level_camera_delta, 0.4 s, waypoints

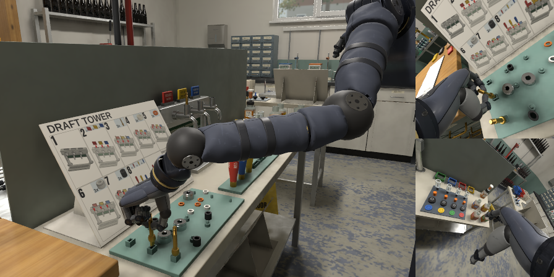R 632 7 1470, 0 100 0, -65 0 76, 96, tips 15 -12 123, 21 106 124, 4 106 125, -13 107 122, -28 104 102. L -122 351 576, 0 100 0, 90 0 -44, 0, tips 18 -35 106, 19 -54 108, 7 -44 65, -10 -41 58, -22 -41 52. Base. Camera 1233, 0 26 97, 100 0 0

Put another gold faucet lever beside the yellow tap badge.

R500500500 L505467529500500500500t501496498i501504498m500499500r500499499l500500500 B500500500
